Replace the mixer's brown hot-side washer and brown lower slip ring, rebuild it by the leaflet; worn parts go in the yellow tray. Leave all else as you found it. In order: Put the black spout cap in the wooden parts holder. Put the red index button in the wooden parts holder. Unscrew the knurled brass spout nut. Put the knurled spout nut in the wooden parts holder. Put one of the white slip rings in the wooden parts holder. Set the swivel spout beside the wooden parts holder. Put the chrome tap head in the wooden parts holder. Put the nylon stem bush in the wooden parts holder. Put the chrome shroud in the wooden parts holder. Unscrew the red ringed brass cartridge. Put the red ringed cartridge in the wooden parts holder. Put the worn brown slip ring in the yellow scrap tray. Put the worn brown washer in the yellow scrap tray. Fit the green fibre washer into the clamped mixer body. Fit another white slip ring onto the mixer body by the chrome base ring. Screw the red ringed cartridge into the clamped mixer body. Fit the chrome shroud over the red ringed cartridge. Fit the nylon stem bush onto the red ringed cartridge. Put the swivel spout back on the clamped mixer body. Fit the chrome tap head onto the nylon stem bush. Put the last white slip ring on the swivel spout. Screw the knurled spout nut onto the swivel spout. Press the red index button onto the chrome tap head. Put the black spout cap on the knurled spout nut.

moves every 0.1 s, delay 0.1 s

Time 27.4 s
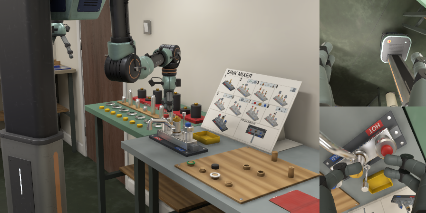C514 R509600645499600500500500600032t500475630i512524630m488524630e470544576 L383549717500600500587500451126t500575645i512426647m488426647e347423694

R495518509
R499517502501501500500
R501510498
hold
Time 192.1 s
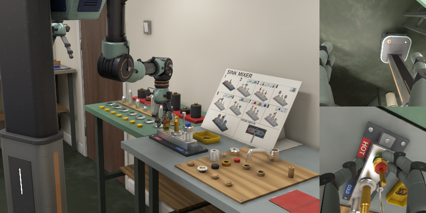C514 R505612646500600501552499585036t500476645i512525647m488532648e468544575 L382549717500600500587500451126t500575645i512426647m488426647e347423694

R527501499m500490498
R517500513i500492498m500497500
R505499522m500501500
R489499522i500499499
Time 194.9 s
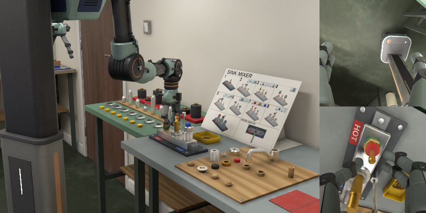C514 R514613648500600500553500585030t500475646i512523646m488522646e475543580 L383549717500600500587500451126t500575645i512426647m488426647e347423694

R479499517
R471499509t500504499
R474499499t500509498
R484499485t500508498
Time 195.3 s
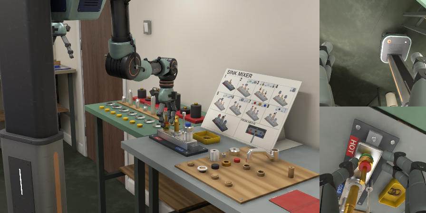C514 R505613652500600500552500585033t500473646i512523646m488523646e467543583 L383549717500600500587500451126t500575645i512426647m488426647e347423694

R495499477t500502500
R511500474
R524501476t500498501m500496500
R528501487m500490499
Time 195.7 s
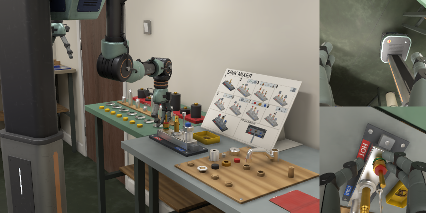C514 R505612646500600501552499585035t500476645i512524647m488531648e468544575 L382550717500600499587500451126t500575645i512426647m488426647e347423694

R526501499m500492499
R514500514i500492499m500498500
R503499522i500497500
R489499522i500499500m500501500
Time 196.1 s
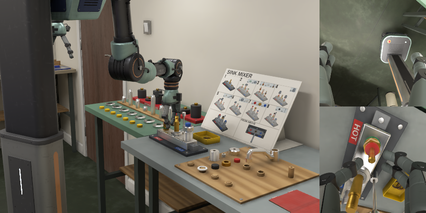C514 R514613648500600500553500585030t500475646i512523647m488523647e475543580 L383549717500600500587500451126t500575645i512426647m488426647e347423694

R479499517i500501500
R471498509t500504499
R475498499t500509498
R484500485t500507498
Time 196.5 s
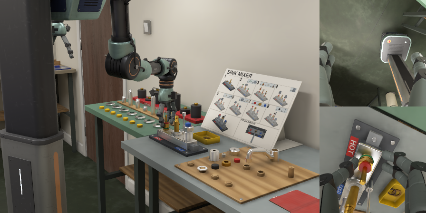C514 R505613652500600500552500585033t500473646i512523647m488523647e467543583 L383549717500600500587500451126t500575645i512426647m488426647e347423694

R495500477t500502500
R512500474
R524500476t500499501
R528501487t500499500m500490498
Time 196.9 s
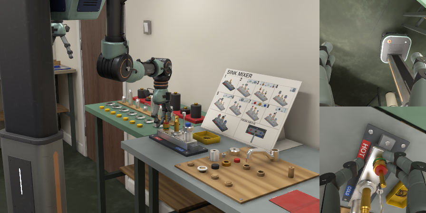C514 R505612646500600501552499585035t500476646i512525647m488532648e469544575 L382550717500600499587500451126t500575645i512426647m488426647e347423694

R526501500i500494499m500492498
R514500514i500492498m500498499
R503499522
R489499522i500499500m500501501
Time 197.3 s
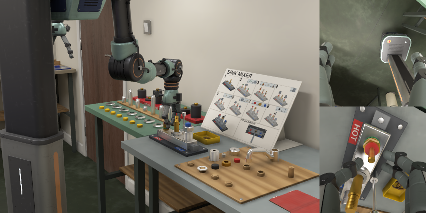C514 R514613648500600500553500585030t500475645i512523646m488522646e475543580 L383549717500600500587500451126t500575645i512426647m488426647e347423694

R480499516
R476498507
R483498495t500509499
R496499488t500508499
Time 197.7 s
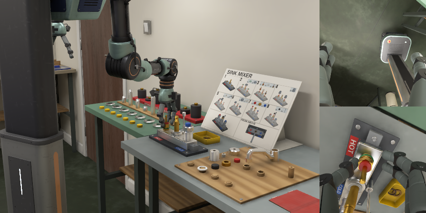C514 R507613652500600500552500585034t500472646i512523647m488523647e469543582 L383549717500600500587500451126t500575645i512426647m488426647e347423694

R508500488t500503500
R510500492t500500499
Rt500498500
hold
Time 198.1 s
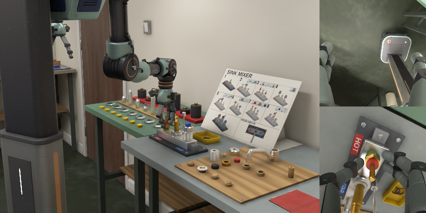C514 R508613649500600500553500585030t500477645i512523647m488523647e470543579 L383549717500600500587500451126t500575645i512426647m488426647e347423694

hold
R499499499
hold
R497499500
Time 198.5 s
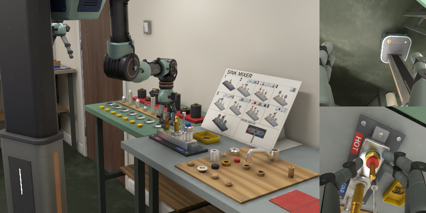C514 R508613648500600500553500585031t500475646i512523647m488523647e470543579 L383549717500600500587500451126t500575645i512426647m488426647e347423694

R492499504
R487500501
R487500491
R497499483
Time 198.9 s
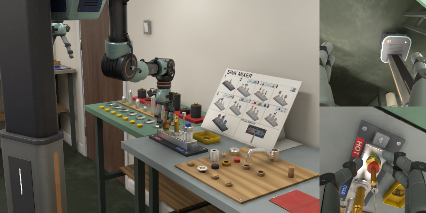C514 R504613649500600500553500585031t500475646i512523647m488524647e466543579 L383549717500600500587500451126t500575645i512426647m488426647e347423694

R512500479
R523501483m500491498
R527501494m500489497
R521501506i500492498m500496499
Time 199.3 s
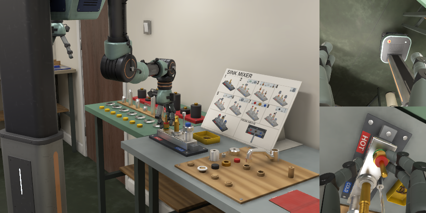C514 R509613644500600500552500585035t500475646i512530648m488525647e472544575 L382549717500600500587500451126t500575645i512426647m488426647e347423694

R511500518i500493498
R497499522i500498500m500501501
R483499520i500501500
R474499513t500501500m500501500
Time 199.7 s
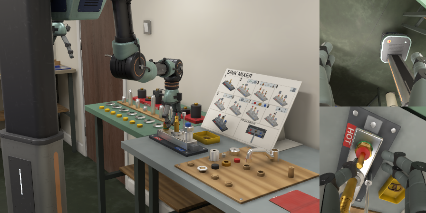C514 R513613650500600499553501585034t500472646i512522646m488523647e473543582 L383549717500600500587500451126t500575645i512426647m488426647e348423694

R470498505t500507499i500501500
R480498491t500509498
R489500480t500504499
R503500475t500501500
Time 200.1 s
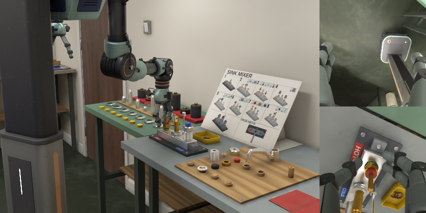C514 R503613650500600500553500585030t500476645i512524646m488523647e465543580 L382550717500600499587500451126t500575645i512426647m488426647e347423694

R519500475t500499500
R527501481m500492499
R527501494t500499500m500489498
R520501507i500492499m500495499
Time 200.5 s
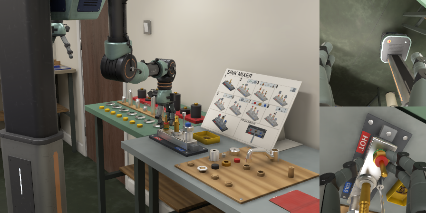C514 R510613644500600500552500585035t500476645i512530648m488525647e473544575 L382549717500600500587500451126t500575645i512426647m488426647e347423694

R509499519i500494499m500499500
R497499523i500498499m500501500
R484499520i500499500
R476499511i500501500
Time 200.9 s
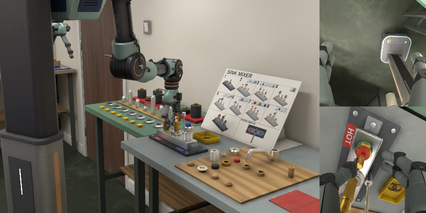C514 R513614650500600499553501585034t500472646i512523646m488523646e473543583 L383549717500600500587500451126t500575645i512426647m488426647e348423694

R477499501t500507499
R490499491t500510498
R504500488t500504499
R510500489t500501500
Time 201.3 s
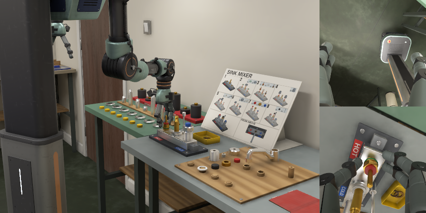C514 R506613650500600500553500585030t500476645i512524646m488523646e469543580 L382549717500600500587500451126t500575645i512426647m488426647e347423694

hold
R502499497t500499500
Rt500499500
hold
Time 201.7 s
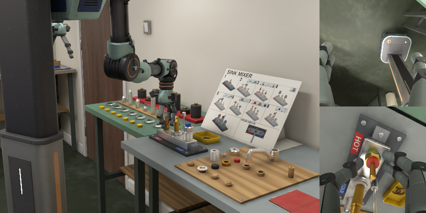C514 R508613648500600500553500585030t500476645i512524646m488523646e470543579 L383549717500600500587500451126t500575645i512426647m488426647e347423694

hold
R500499499500482500500
R501500498500464500500
R501500498500457500500
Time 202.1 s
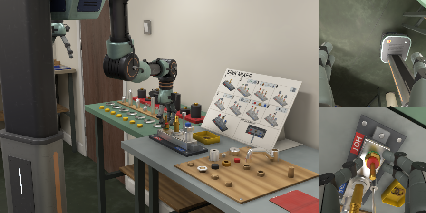C514 R508613648500600500537500593031t500475645i512524646m488523646e470543579 L383549717500600500587500451126t500575645i512426647m488426647e347423694

R501500498500456500500
R500499498500455500500
R500499498500455500500
R500499499500456500500
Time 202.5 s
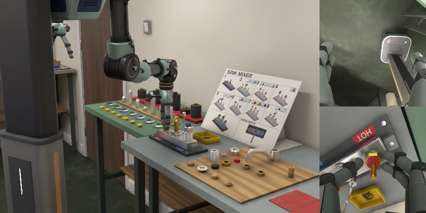C514 R508613648500600500474500597031t500475645i512524646m488523646e470543579 L383549717500600500587500451126t500575645i512426647m488426647e347423694

R501499499500459500500
R501499499500473500500
hold
hold
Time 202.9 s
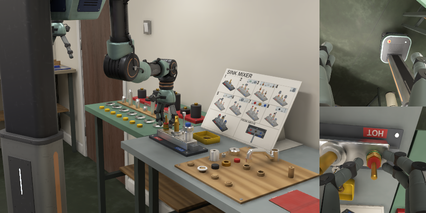C514 R508613648500600500433500574031t500475645i512524646m488523646e470543579 L383549717500600500587500451126t500575645i512426647m488426647e347423694

hold
R499500499500501500500t500504500i500495500m500496500
R499500499500502500500
R500499499500503500500t500504500m500496500
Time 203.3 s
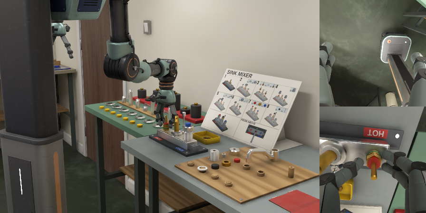C514 R508614648500600500434501575025t500478645i512521646m488521646e470543579 L383549717500600500587500451126t500575645i512426647m488426647e347423694

R501499499501503500500t500504500i500495500m500496500
R501499499501503500500t500504500m500496500
R500500498500503500500t500504500i500501500m500496500
R500500498500503500500t500506498i500494498m500495498
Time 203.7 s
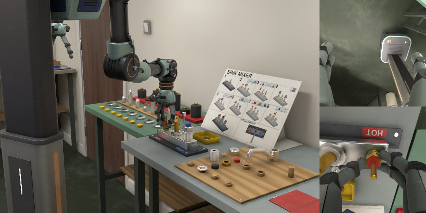C514 R508613648500600500437500578020t500482645i512518647m488518647e470543579 L383549717500600500587500451126t500575645i512426647m488426647e347423694

R500499499500505500500t500522490i500481493m500483493
R500499499500516500500t500529484i500475489m500477489
R500499499500529500500t500527485i500477490
R500499499500535500500t500528485i500477490m500478491
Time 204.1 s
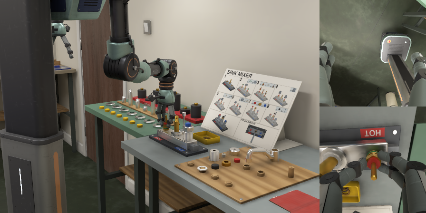C514 R508614648500600500456500590014t500484644i512516646m488516645e470543579 L383549717500600500587500451126t500575645i512426647m488426647e347423694

R500499499500534500500t500531482i500474488m500475489
R500499499501522500500t500534479i500471486m500472487
Rt500537475i500469483m500470484
R500498499500502500500
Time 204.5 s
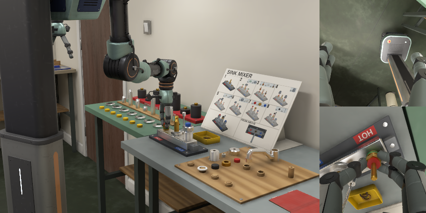C514 R508614648500600500487500599014t500484644i512515646m488515646e470543578 L383549717500600500587500451126t500575645i512426647m488426647e347423694

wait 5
R500497500
hold
hold
R500497499500516500500
R500497499500528500500
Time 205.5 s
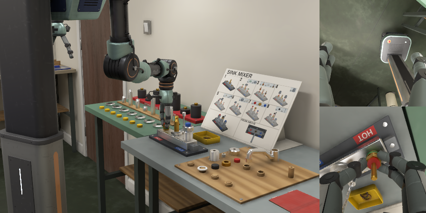C514 R508614648500600500488500599014t500484644i512515646m488515646e470543579 L383549717500600500587500451126t500575645i512426647m488426647e347423694

R500497500500522500500
hold
hold
hold
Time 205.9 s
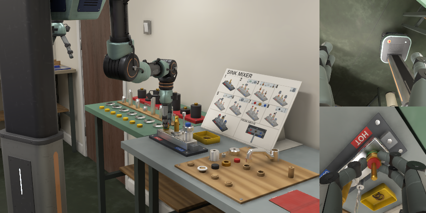C514 R508614648500600500512500599014t500484644i512516646m488515646e470543579 L383549717500600500587500451126t500575645i512426647m488426647e347423694

Rt500521490i500483493m500484493
Rt500501500i500499500m500499500
Rt500499500i500501500m500502500
R500498499t500498500i500502500m500503500
Rt500498499i500503499m500505500
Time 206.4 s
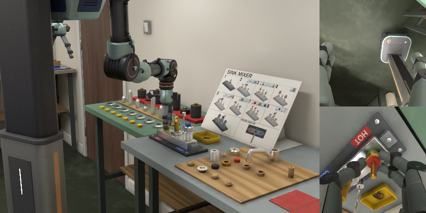C514 R508613648500600500513500599019t500481645i512518647m488516646e470543579 L383549717500600500587500451126t500575645i512426647m488426647e347423694

Rt500496499i500505499m500506500
Rt500495500i500505500m500506501
hold
R500495498t500498501
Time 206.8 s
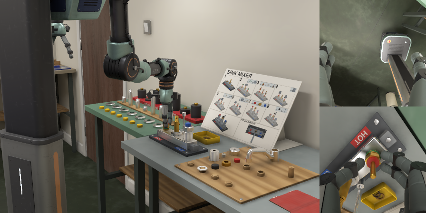C514 R508613648500600500513500599029t500476645i512522646m488522646e470543579 L383549717500600500587500451126t500575645i512426647m488426647e347423694

R500487498
R500477499m500501500
R500468499
R502464496500499500500
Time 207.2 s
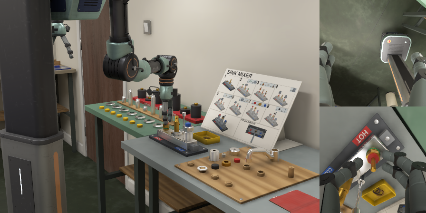C514 R508606648500600500513500599031t500475645i512523646m488523647e469543578 L383549717500600500587500451126t500575645i512426647m488426647e347423694

R505468491500496500500
R512476481500493500500
R521481469500490500500
R527488460500488500500
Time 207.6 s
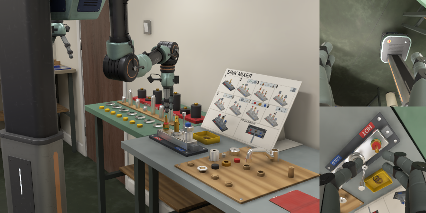C514 R512594643500600500506500600031t500475645i512523646m488524647e475544571 L382549717500600500587500451126t500575645i512426647m488426647e347423694

R530493456500487500500
R531497453499487500500
R530501455500487501500
R530506456500487501500
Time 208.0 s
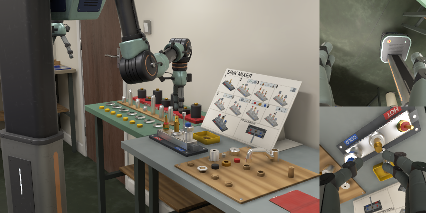C514 R524592625500600500487500599031t500475645i512523646m488524647e493538549 L383549717500600500587500451126t500575645i512426647m488426647e347423694

R530510457500488500500
R530514456500487500500
R528517458500487500500
R527520459500487500500
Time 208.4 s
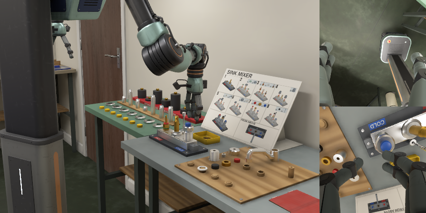C514 R537597607500600500468500595031t500475645i512523646m488524647e509524532 L383549717500600500587500451126t500575645i512426647m488426647e347423694

R526523460500488500500
R524525464500488499500
R520525470500489499500
R513523479500492500500
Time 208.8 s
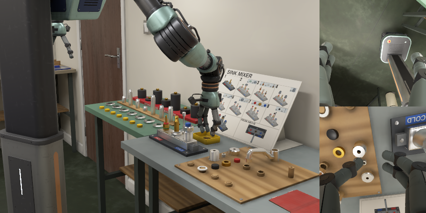C514 R548607591500600500452500588031t500475645i512523646m488524647e514517526 L383549717500600500587500451126t500575645i512426647m488426647e347423694

R507518488500494500500
R502512495
hold
hold
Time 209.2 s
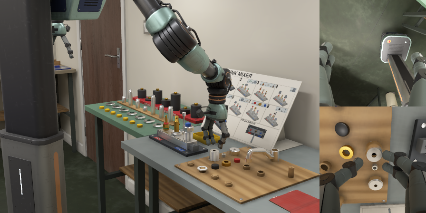C514 R551614586500600500445500584031t500475645i512523646m488524647e512519528 L383549717500600500587500451126t500575645i512426647m488426647e348423694

hold
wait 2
R499500499
hold
hold
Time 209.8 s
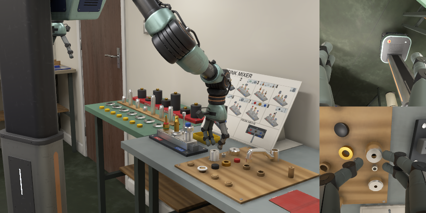C514 R551614586500600500446500584031t500475645i512523646m488524647e512519528 L383549717500600500587500451126t500575645i512426647m488426647e348423694

hold
Rt500494500i500506500m500506500
hold
hold
hold
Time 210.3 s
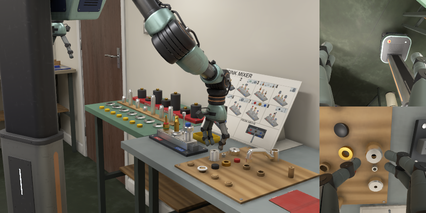C514 R551614586500600500446500584042t500470645i512529646m488529647e512519528 L383549717500600500587500451126t500575645i512426647m488426647e348423694

R499504499
R499511499
R499516500
R499515500
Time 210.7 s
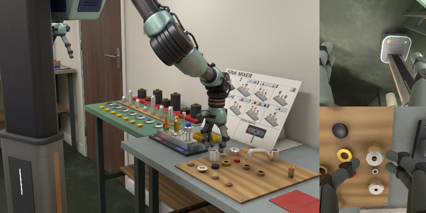C514 R551619586500600500446500584043t500469645i512529646m488530647e510522530 L383549717500600500587500451126t500575645i512426647m488426647e348423694

R499511500
hold
hold
hold
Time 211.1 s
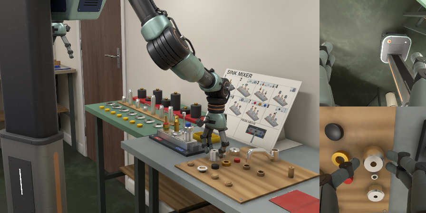C514 R551622587500600500446500584043t500469645i512529646m488530647e508524532 L383549717500600500587500451126t500575645i512426647m488426647e348423694

R499500498t500505500i500496500m500495500
hold
Rt500505500i500496500m500495500
Rt500505500i500496500m500495500
Rt500505500i500496500m500495500
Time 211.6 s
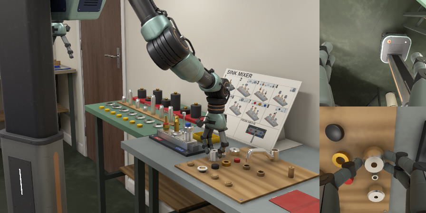C514 R551622586500600500446500584032t500475645i512525646m488524647e508524532 L383549717500600500587500451126t500575645i512426647m488426647e347423694

Rt500505500i500496500m500495500
Rt500501500i500501501m500499500
Rt500505498i500497499m500496498
Rt500510496i500493498m500492497
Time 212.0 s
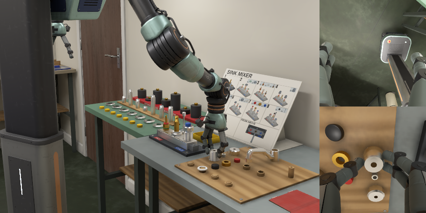C514 R551622586500600500446500584030t500476646i512524647m488523647e508524532 L383549717500600500587500451126t500575645i512426647m488426647e348423694

R499498500t500514495i500490497m500489497
R498492501m500489497
R495484502
R488475507500499500500
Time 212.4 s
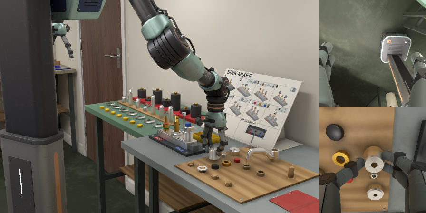C514 R550619587500600500446500584027t500478645i512523646m488523647e509523530 L383549717500600500587500451126t500575645i512426647m488426647e348423694

R480467512
R474462517
R472462519
R470464525
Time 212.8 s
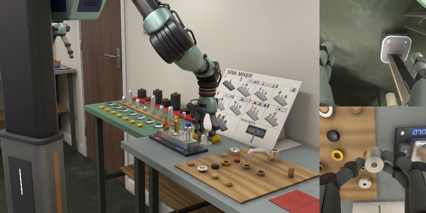C514 R540604594500600500445500583027t500478645i512523646m488523647e511518525 L383549717500600500587500451126t500575645i512426647m488426647e348423694

R470469530
R471475535
R472481538
R473486542
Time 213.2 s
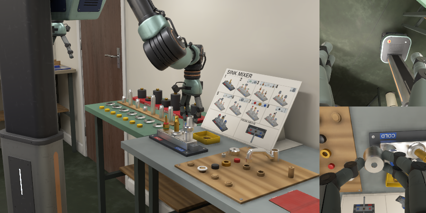C514 R528593608500600500445500583027t500478645i512523646m488523647e502528533 L383549717500600500587500451126t500575645i512426647m488426647e348423694

R474490545
R476494545
R477496546
R477499546
